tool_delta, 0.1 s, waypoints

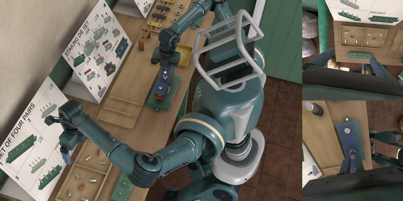R 96 1466 1369, 0 100 1, 95 0 -32, 14. L -226 1326 869, 0 100 0, 46 0 89, 110. Base. Camera 1608, 2 77 63, 100 -2 0

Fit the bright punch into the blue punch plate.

R500500514500500500486 L500500500 B500500500
